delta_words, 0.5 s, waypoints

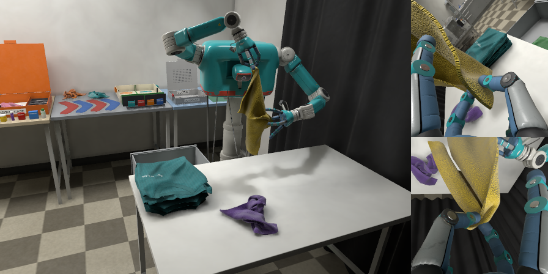R 221 219 1341, 49 86 -13, 85 -51 -14, 1, tips 0 -8 120, 80 0 120, 0 7 119, -83 0 119. L 337 519 1444, -95 25 -22, -23 -1 97, 0, tips 0 7 120, 76 0 122, 0 -6 119, -82 0 119. Base. Camera 1615, 1 39 92, 100 -3 0

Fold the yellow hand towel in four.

R right 1 down 22 away 9 tipaway 3 cw 11 tipleft 3 close 1t500517488i500500500m500476482r498500499 L right 57 up 18 away 23 tipaway 4 ccw 1 tipright 13 close 1t500485489i500500500m500524481r498500498 B500500500
